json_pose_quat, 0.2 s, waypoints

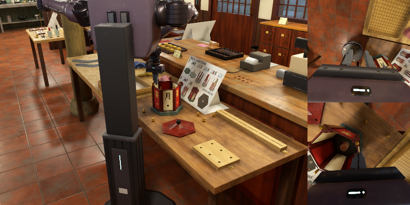R 463 1 178, 0 0 -100, 16 99 0, 2. L 413 350 402, 0 -1 -100, 78 -63 0, 36. Base. Camera -1203 -502 826, 87 27 -41, 28 -96 -4
{"right": {"position": [0.463, 0.001, 0.178], "rotation": [0.001, -0.079, -0.997, 0.002], "gripper": 0.002}, "left": {"position": [0.413, 0.350, 0.402], "rotation": [0.003, 0.901, 0.433, -0.002], "gripper": 0.036}, "base": [0.000, 0.000, 0.000]}

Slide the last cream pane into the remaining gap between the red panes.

{"right": {"position": [0.463, 0.001, 0.164], "rotation": [0.000, -0.079, -0.997, 0.002], "gripper": 0.000}, "left": {"position": [0.413, 0.350, 0.401]}}
